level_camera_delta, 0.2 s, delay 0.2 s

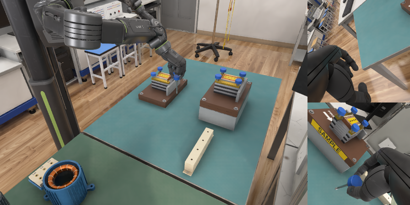R 79 433 776, 1 100 -1, 93 -1 -37, 11, tips 13 22 105, 14 53 106, 5 38 53, -9 35 47, -18 35 43. L -46 435 1365, 0 100 0, -96 0 28, 16, tips 14 -20 90, 14 -59 92, 5 -36 62, -8 -34 55, -18 -33 50. Base. Camera 617, -2 58 81, 100 3 0

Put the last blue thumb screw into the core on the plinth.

R459488611501488501489t502520494i502480493m500500500r500500500l500500500 L500500500500500500499t500500500i500501500m500500500r500500500l500500499 B500500500
